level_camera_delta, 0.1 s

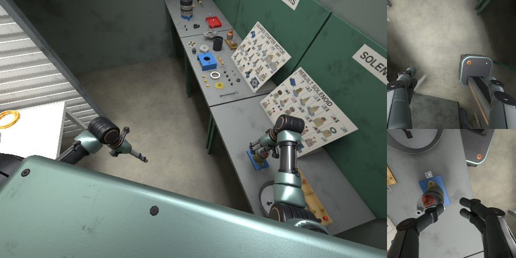R 316 720 300, -12 99 0, -99 -12 -4, 29, tips 0 -23 145, 12 23 146, -12 23 147. L -287 681 256, 0 100 0, 97 0 -25, 126, tips 0 75 145, 12 -74 147, -12 -74 147. Base. Camera 1660, 0 86 50, 100 0 0

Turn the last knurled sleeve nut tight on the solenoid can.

R502505511500557502502t500498501i500500500m500500500 L500500501500500500500 B500500500
